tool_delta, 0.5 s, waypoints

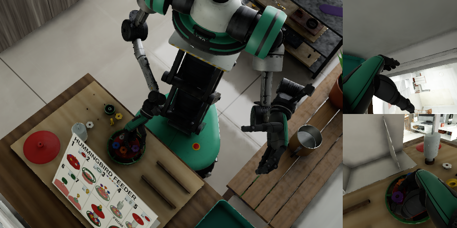R 6 1555 608, 11 68 -73, -99 0 -15, 21, tips 15 21 124, 15 72 126, 7 44 70, -10 41 61, -22 40 55. L 313 955 378, -87 -10 -48, -43 -31 85, 96, tips 15 12 123, 21 -106 124, 4 -106 125, -13 -107 122, -28 -104 102. Base. Camera 1628, 9 89 44, 100 -10 0

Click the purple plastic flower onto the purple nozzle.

R509480490511501500501t500499500i500500500m499500505r500499505l501500503 L500500500
